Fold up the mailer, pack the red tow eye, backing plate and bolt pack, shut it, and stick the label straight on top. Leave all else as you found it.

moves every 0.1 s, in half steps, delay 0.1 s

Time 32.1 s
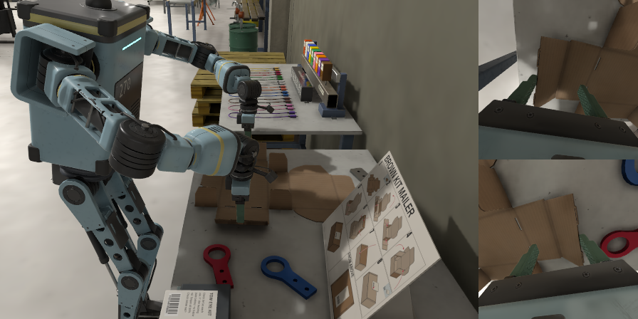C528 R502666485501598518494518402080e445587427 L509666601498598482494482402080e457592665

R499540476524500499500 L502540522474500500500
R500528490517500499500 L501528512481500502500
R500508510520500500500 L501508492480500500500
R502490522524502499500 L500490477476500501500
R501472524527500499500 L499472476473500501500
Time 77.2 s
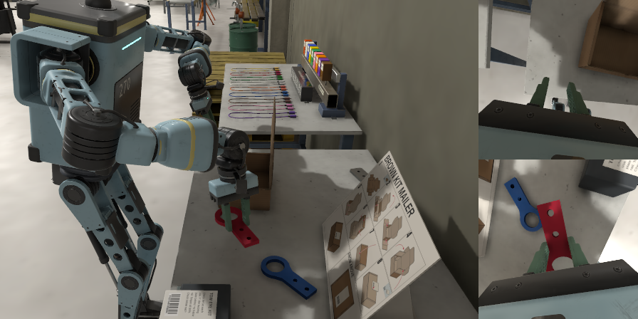C528 R498648454508598484410500456038e436573416 L475645594535594498493500400036e455582672

R473492618500524500500e552512541
R471492619500522500500e555514548
R471494619501522502500e559518556
R478494618501524502500e561518564
R486494618500524500500e562518576
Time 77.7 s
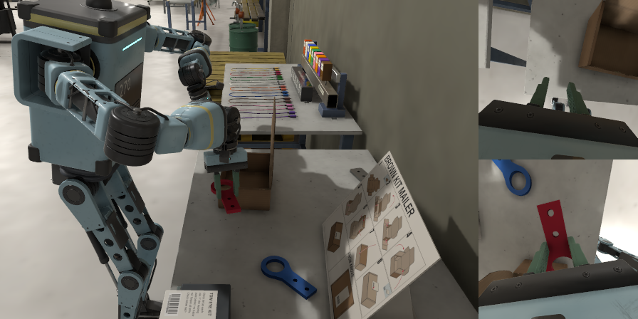C528 R492647483504598483403499475038e448576426 L475645594535594498493500400036e455582672

R497494619500524500500e561518587
R505494620502524499500e557518595
R513492620502524499500e552514602
R514496619500524500500e545512607
R517494619500524500500e536510611
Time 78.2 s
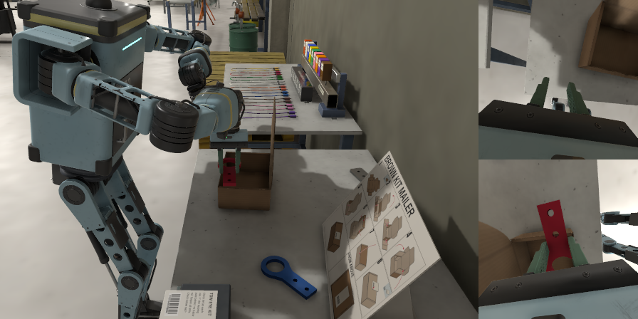C528 R493647516500598482400500498038e465582451 L475645594535594498493500400036e455582672

R518494620502524499500e526516614
R517504616502522499500e503556617
R513520604502520499500e482584613
R504536563500514500500e478566573
R496546521e485536530
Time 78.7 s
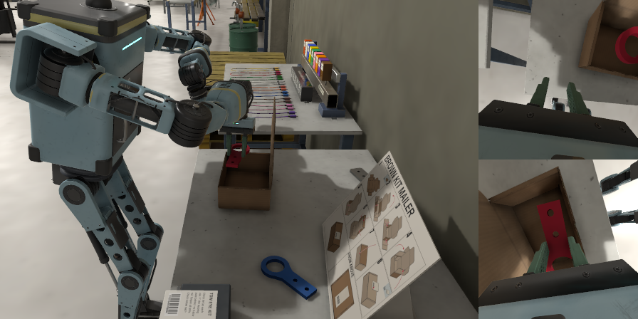C528 R497651547496598483402500520038e468596486 L475645594535594498493500400036e455582672

R497552500e489524506
R500550497e490520503
R500552497e489522506
R502550499e491518507
R498550501e489518509
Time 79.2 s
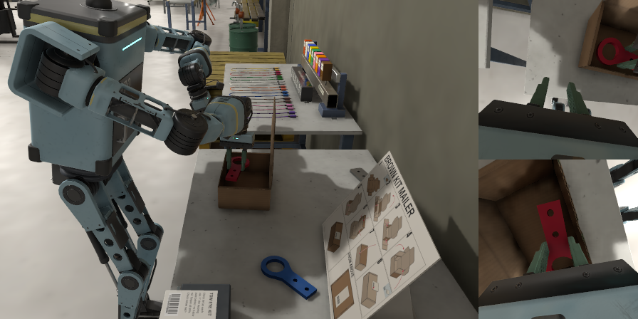C528 R497666547496598483402500520038e465602488 L475645594535594498493500400036e455582672

R500546500e490518510
R500536500e492514509
R500526500e493508508
R500518500e495506507
R499520498500502500512e497506505
